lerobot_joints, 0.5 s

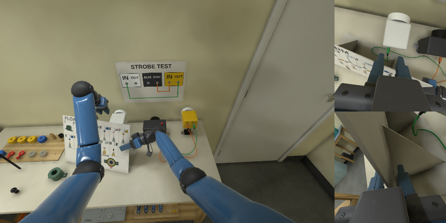R joints -24 40 44 65 -67 -53, 594 219 148, -3 90 -43, 84 -21 -50, 31. L joints 10 44 89 4 -107 -8, 705 308 324, 44 1 -90, 0 -100 -1, 27. Torso joints 698. Base. Camera 114 -4 841, 74 -4 -67, -5 -100 0
{"right_j1.pos": -24.1, "right_j2.pos": 39.6, "right_j3.pos": 44.0, "right_j4.pos": 65.0, "right_j5.pos": -67.5, "right_j6.pos": -52.6, "right_grip.pos": 33, "left_j1.pos": 9.8, "left_j2.pos": 43.7, "left_j3.pos": 89.3, "left_j4.pos": 4.1, "left_j5.pos": -107.3, "left_j6.pos": -7.6, "left_grip.pos": 28, "t1.pos": 698.0, "forward.pos": 0.0, "left.pos": 0.0, "turn_left.pos": 0.0}

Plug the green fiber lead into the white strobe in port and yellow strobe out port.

{"right_j1.pos": -22.2, "right_j2.pos": 35.0, "right_j3.pos": 52.7, "right_j4.pos": 63.8, "right_j5.pos": -71.0, "right_j6.pos": -49.6, "right_grip.pos": 36, "left_j1.pos": 9.7, "left_j2.pos": 43.7, "left_j3.pos": 89.4, "left_j4.pos": 4.1, "left_j5.pos": -107.4, "left_j6.pos": -7.6, "left_grip.pos": 28, "t1.pos": 698.0, "forward.pos": 0.0, "left.pos": 0.0, "turn_left.pos": 0.0}
